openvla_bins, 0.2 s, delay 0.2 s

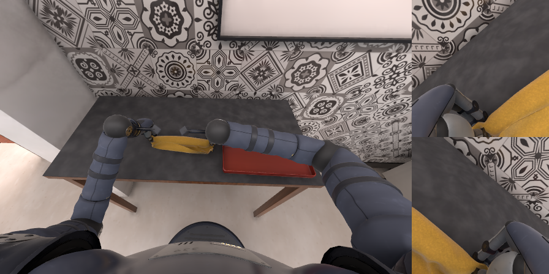R 26 18 644, 0 60 80, 6 -80 60, 0, tips 15 36 125, 24 48 125, 7 49 126, -10 41 62, -21 39 55. L -234 5 654, 0 60 80, -6 80 -60, 0, tips 15 -39 126, 24 -53 126, 6 -52 126, -10 -40 61, -21 -40 55. Base. Head 3 53. Camera 545, 0 -60 -80

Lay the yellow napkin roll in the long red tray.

130 127 125 128 128 128 0 128 128 128 128 128 128 128 128 128 128 129 127 128 129 127 126 126 125 128 128 128 0 128 128 128 128 128 128 128 128 128 128 127 127 128 128 127 128 128 128 128 128
